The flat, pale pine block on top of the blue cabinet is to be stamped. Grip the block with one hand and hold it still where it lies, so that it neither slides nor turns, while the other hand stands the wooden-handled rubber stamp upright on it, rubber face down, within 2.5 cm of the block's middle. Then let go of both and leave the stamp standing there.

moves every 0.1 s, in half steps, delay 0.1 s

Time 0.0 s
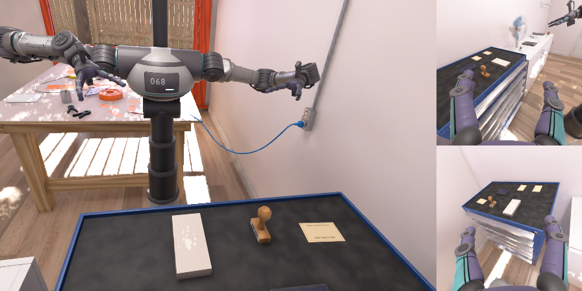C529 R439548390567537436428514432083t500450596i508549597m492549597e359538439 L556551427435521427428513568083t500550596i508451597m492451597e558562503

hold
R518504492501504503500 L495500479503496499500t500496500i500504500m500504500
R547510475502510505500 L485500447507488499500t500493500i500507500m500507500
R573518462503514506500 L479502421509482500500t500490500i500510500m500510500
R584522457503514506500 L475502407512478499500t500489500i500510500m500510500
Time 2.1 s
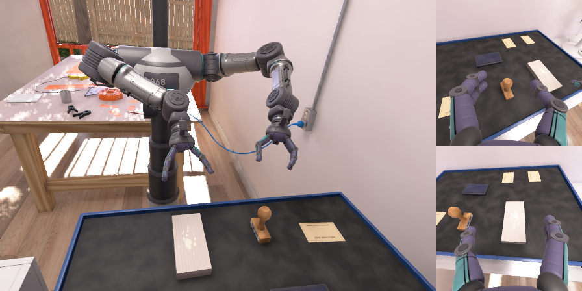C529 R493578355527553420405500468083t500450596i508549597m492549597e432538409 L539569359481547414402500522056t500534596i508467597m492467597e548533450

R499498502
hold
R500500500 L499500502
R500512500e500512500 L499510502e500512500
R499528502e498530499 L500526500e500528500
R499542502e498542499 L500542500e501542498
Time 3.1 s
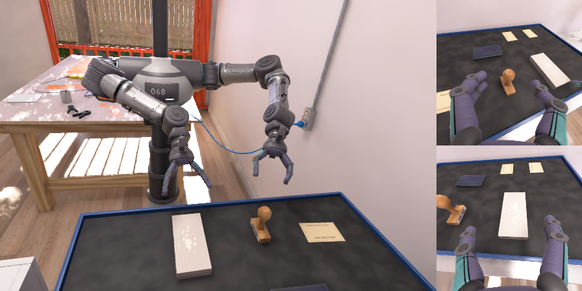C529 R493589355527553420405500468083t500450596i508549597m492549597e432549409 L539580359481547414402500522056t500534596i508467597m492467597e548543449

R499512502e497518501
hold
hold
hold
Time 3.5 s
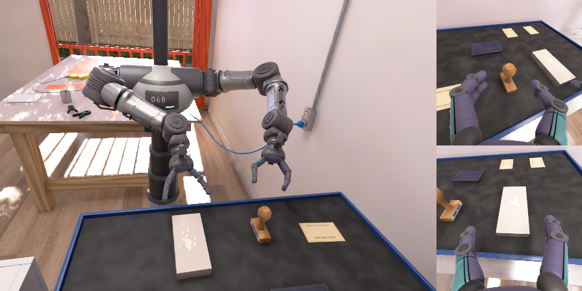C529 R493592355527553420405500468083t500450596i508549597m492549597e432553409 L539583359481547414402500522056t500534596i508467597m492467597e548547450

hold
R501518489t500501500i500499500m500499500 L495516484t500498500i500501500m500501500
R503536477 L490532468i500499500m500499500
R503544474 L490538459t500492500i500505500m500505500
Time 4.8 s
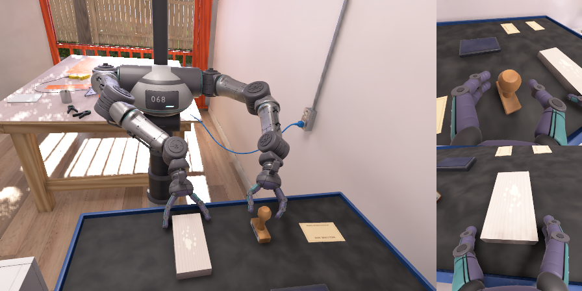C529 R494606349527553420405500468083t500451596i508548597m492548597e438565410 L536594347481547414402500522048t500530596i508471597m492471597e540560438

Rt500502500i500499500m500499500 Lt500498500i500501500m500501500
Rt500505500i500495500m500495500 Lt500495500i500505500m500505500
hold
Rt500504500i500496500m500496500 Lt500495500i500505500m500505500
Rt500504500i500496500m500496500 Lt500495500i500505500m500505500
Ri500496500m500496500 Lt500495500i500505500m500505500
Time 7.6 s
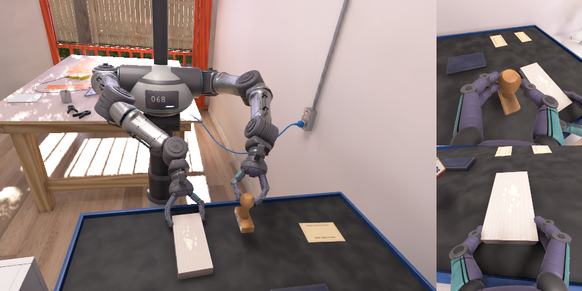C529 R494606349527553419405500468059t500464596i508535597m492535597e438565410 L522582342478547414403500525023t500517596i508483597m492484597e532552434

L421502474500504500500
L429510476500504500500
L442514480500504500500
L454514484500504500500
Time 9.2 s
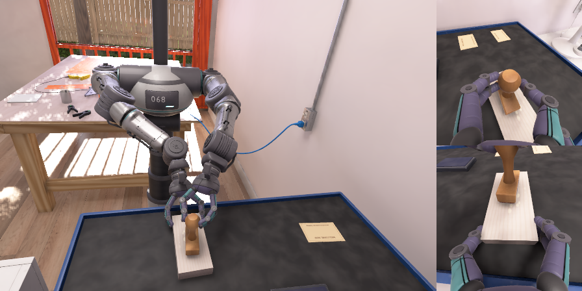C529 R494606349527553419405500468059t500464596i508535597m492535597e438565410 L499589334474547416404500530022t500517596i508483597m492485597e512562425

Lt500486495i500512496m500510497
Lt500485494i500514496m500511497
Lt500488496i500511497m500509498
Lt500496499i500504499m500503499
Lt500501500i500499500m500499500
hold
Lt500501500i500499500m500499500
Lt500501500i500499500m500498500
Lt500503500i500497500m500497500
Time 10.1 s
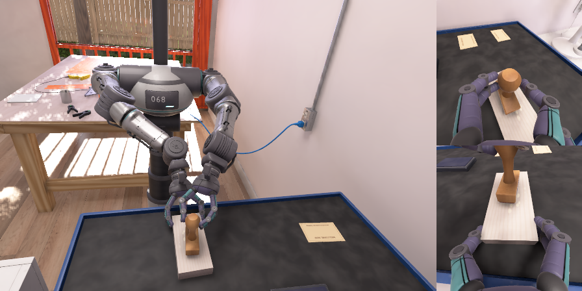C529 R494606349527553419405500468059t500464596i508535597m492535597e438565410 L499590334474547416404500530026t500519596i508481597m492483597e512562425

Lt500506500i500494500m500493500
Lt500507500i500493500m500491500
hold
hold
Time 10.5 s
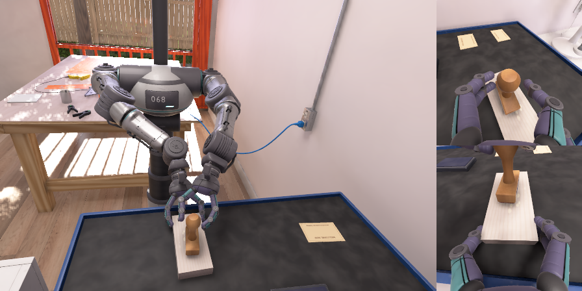C529 R494606349527553419405500468059t500464596i508535597m492535597e438565410 L499590334474547416405500530038t500525596i508475597m492476597e512562425

hold
Lt500501500
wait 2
Rt500509500i500492500m500492500 L506478510
Rt500499500i500500501m500500501 L517458523
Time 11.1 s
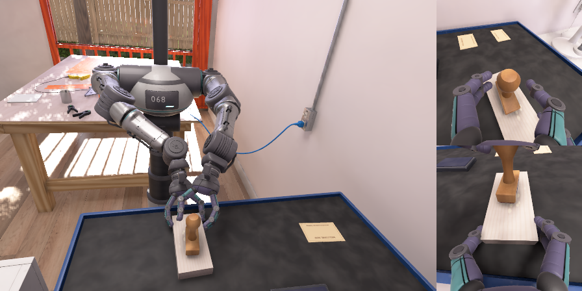C529 R494606349527553419405500468060t500464596i508535597m492535597e438565410 L498589334474547416405500530042t500527596i508473597m492473597e512562425

Ri500501500m500501500 L533442536
L544434542
Rt500499500i500501500m500501500 L552430544
R499500502m500502500 L556432544
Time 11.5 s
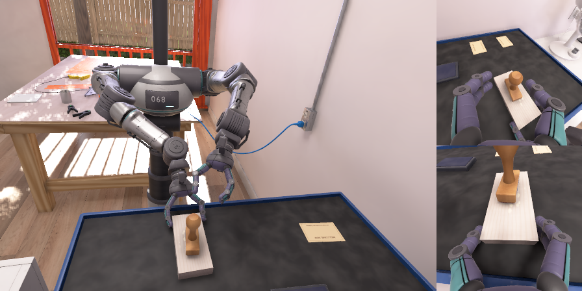C529 R494606349527553419405500468063t500462596i508537597m492536597e438565410 L506576342474547415404500530043t500527596i508473597m492473597e523547431

R494482511t500495500i500504500m500506500 L553442537
R486462517t500492500i500507500m500511500 L543456530e538480534
R476444528t500491500i500510500m500511500 L525474518
R465438536t500493500i500508500m500508500 L508490506
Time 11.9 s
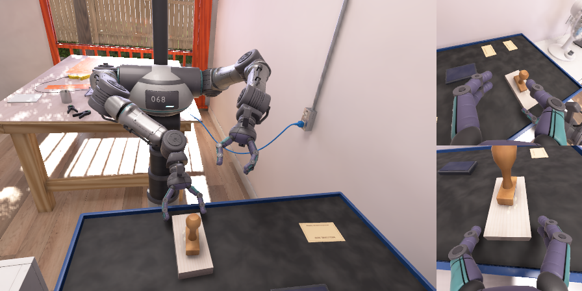C529 R492601351527553420405500468076t500456596i508543597m492544597e435561409 L516565349474547415404500530043t500527596i508473597m492473597e532538440

R453438541m500503500
R446440541t500498500
R450448539
R459462530
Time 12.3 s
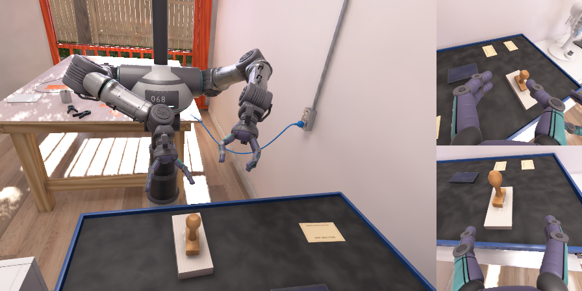C529 R482587360527553420405500468083t500450596i508549597m492550597e422547408 L517565349474547416405500530043t500527596i508473597m492473597e533538440

R477480517
R492494507
hold
R500500500
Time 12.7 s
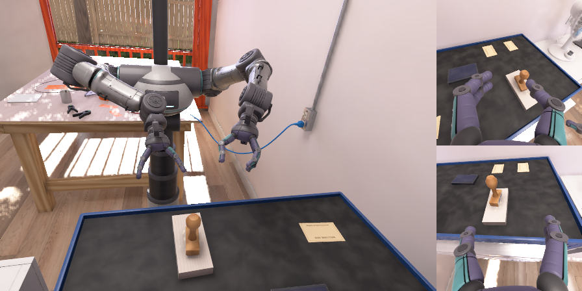C529 R478584363527553420405500468083t500450596i508549597m492549597e415542409 L517565349474547416404500530043t500527596i508473597m492473597e533538440

hold
hold
hold
hold
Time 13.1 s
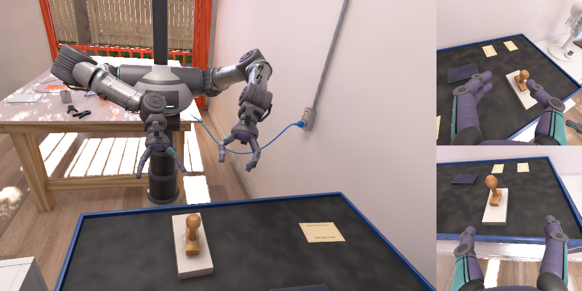C529 R478584363527553420405500468083t500450596i508549597m492549597e415542409 L517565349474547416405500530043t500527596i508473597m492473597e533538440

hold
hold
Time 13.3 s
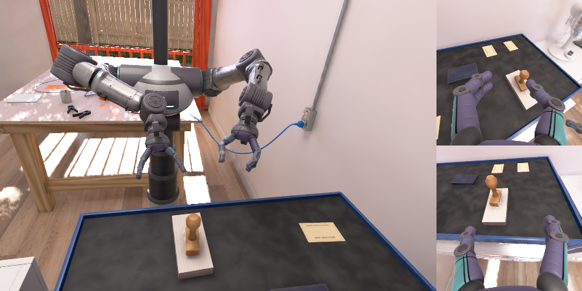C529 R478584363527553420405500468083t500450596i508549597m492549597e415542409 L517565349474547416405500530043t500527596i508473597m492473597e533538440

hold
hold
hold
hold
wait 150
done
